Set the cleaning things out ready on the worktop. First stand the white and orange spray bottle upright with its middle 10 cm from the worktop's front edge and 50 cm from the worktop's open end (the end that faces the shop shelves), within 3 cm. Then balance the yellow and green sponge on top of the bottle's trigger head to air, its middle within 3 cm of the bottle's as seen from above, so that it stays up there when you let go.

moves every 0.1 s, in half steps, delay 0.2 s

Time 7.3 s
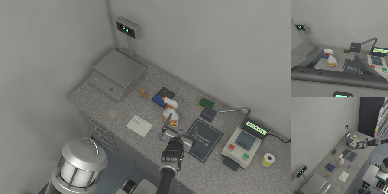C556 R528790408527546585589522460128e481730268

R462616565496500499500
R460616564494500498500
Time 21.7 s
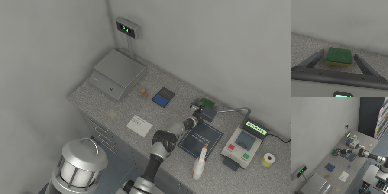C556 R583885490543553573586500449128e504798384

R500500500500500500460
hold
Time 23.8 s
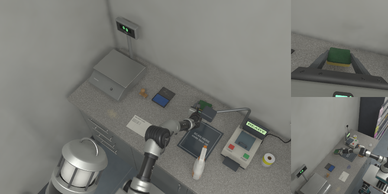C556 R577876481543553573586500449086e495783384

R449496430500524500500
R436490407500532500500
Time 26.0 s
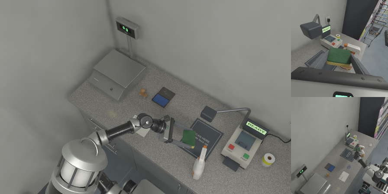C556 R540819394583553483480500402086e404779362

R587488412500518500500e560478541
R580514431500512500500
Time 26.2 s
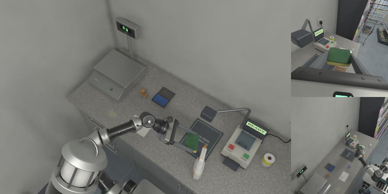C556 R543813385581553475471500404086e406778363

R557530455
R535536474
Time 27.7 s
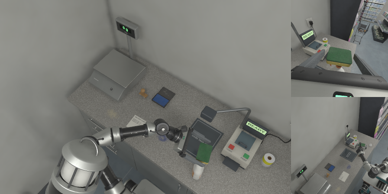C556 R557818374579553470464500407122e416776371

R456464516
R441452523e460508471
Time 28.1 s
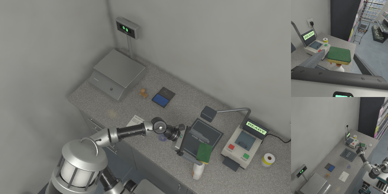C556 R553815375579553470464500407122e414775369

R406432536
R404434536e457510461
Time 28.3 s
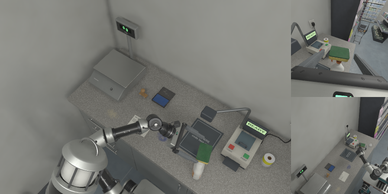C556 R547810378580553470465500407125e410776366

R414442531498502499503e465510468
R431452526e475508476
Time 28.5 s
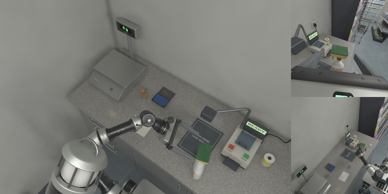C556 R539805381580553470465501406125e406776362

R453468519e486504486
R473482511
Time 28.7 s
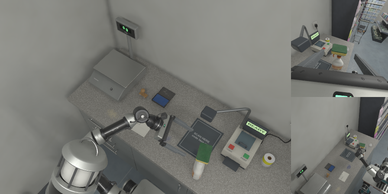C556 R532800383580552470464500407128e402777359

R488492504
hold
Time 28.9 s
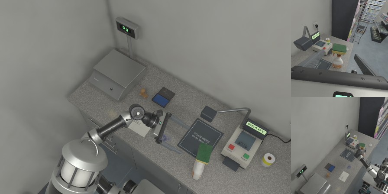C556 R528798385580552469464500407128e401777358

hold
hold
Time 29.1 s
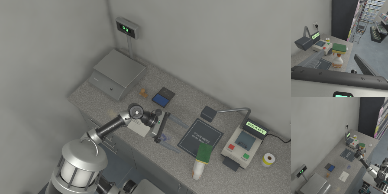C556 R527797385580552469464500407128e400777357

hold
hold
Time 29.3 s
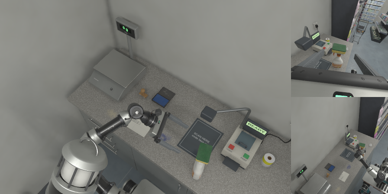C556 R527797385580552469464500407128e400777357

hold
hold
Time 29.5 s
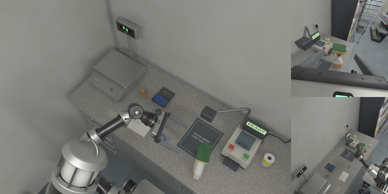C556 R527797385580552469464500407128e400777357

hold
hold
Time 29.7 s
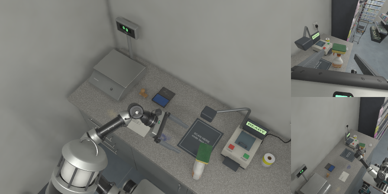C556 R527797385580552469464500407128e400777357

hold
hold
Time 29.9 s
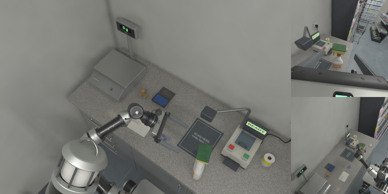C556 R527797385580552469464500407128e400777357

done
